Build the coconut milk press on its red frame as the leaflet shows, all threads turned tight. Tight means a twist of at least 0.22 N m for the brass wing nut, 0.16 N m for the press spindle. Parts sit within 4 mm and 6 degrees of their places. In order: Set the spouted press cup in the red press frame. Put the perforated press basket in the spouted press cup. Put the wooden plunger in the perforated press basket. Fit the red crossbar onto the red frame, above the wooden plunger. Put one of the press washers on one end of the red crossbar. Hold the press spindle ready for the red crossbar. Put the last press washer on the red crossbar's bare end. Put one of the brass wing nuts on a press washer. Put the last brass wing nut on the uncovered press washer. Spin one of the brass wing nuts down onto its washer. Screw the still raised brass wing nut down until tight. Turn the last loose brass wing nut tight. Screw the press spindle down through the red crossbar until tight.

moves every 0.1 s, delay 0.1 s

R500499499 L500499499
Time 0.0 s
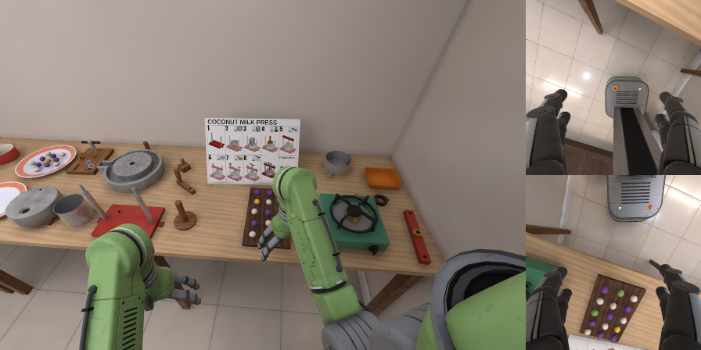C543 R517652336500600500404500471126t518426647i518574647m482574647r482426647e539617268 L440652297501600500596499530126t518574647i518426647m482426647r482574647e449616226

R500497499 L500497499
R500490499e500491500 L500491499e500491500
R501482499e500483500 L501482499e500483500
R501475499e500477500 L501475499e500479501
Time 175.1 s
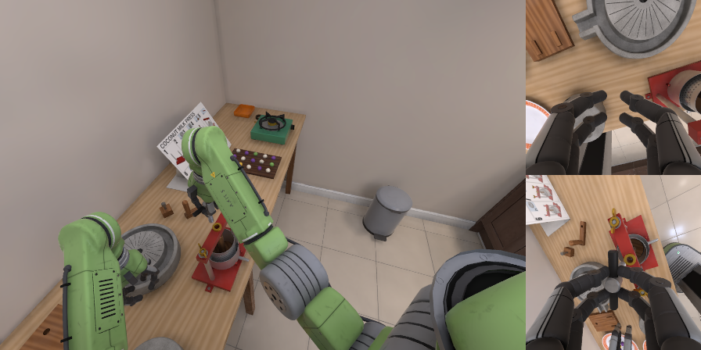C543 R459631356481597518574526438007t518489646i518512646m482511646r482488646e514606292 L419658308501600501561499579018t519517646i518483646m482483647r482517646e445617238

R510507497500500501500
R512509497
R510508497500500501500
R506507498
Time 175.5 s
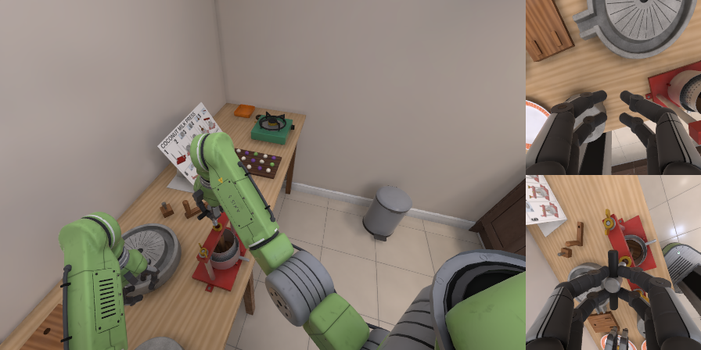C543 R462634355480596518574526438007t518489646i518512646m482511646r482488646e516608290 L419658308501600501561499579018t519517646i518483646m482483647r482517646e445617239

R502506498
R500506499
R500505499
R501505499
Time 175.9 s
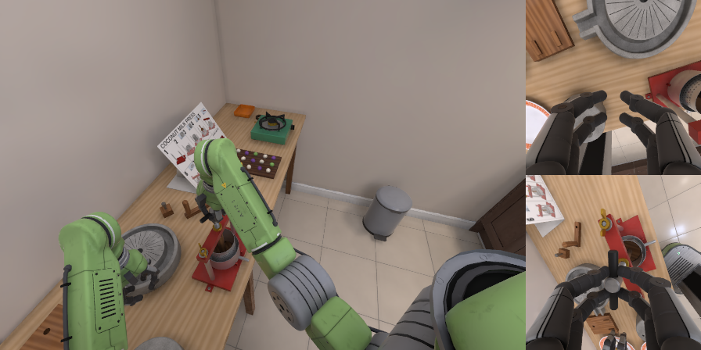C543 R463637355480596518574526438007t518489646i518512646m482511646r482488646e518611289 L419658308501600501561499579018t519517646i518483646m482483647r482517646e445617239

R501506498500502500500
R501504498500511500500
R501500499500522500500
R500499498500532500500
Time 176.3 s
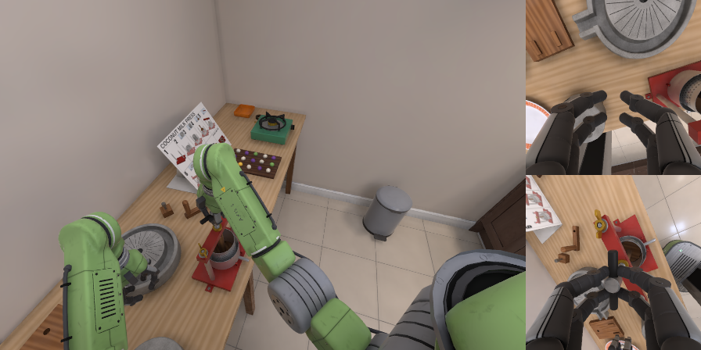C543 R463640355482596520566526430007t518489646i518512646m482511646r482488646e517613288 L419658308501600501561499579018t519517646i518483646m482483647r482517646e445617238

R499499498500538500500
R499499498500538500500
R499499498500535500500
R500499498500522500500
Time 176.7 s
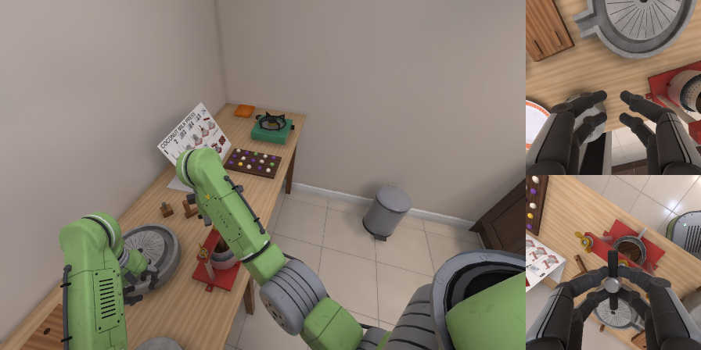C543 R463640355495596526520526406007t518489646i518512646m482511646r482488646e514613288 L419658308501600501561499579018t519517646i518483646m482483647r482517646e445617239

hold
hold
R501500499t500519490i500469481m500470482r500528485
Rt500507497i500489495m500489495r500510496
Rt500499500i500501500m500501500r500500501
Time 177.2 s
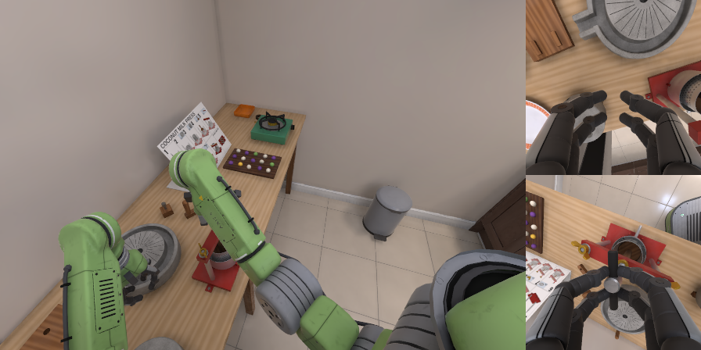C543 R463640355498596526508526404007t518489646i518512646m482511646r482488646e512613288 L419658308501600501561499579018t519517646i518483646m482483647r482517646e445617239

Rt500499500r500499500
R501500499t500499500i500501500m500501500r500499500
Rt500498500i500502500m500502500r500499499
Rt500494500i500506500m500506500r500495500
Rt500492500i500507500m500508500r500493500
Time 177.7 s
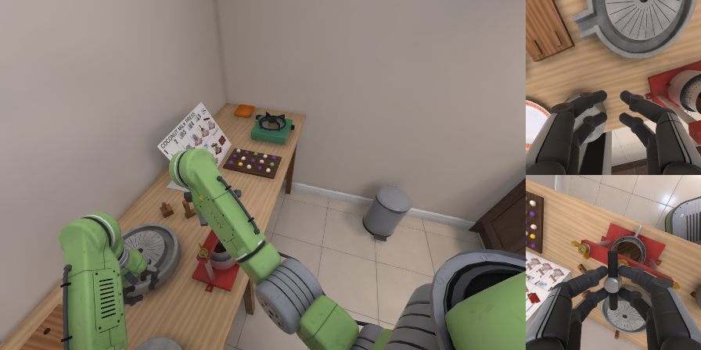C543 R463640355498596526508526404014t518485646i518515646m482514646r482485646e512613289 L419658308501600501561499579018t519517646i518483646m482483647r482517646e445617239

Rt500495500m500506500
Rr500497500
hold
hold
R501490497
